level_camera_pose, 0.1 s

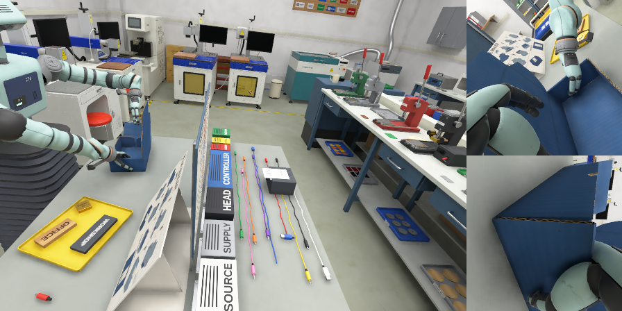R -401 667 935, 65 76 2, -5 1 100, 4, tips 11 30 104, 16 45 104, 4 47 104. L -440 520 1141, 5 99 -12, -39 14 91, 81, tips 13 10 103, 17 -89 104, 3 -86 106. Base. Camera 1538, 5 51 86, 99 -11 0
R400667484565576502495501600004t500500500i500500500m500500500 L390630535505599488461514591081t500500500i500500500m500500500 B500500500

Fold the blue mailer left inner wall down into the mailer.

R400668484567575503495500600000t505524489i501488495m500494497 L390630535505599487461514591081m500496500
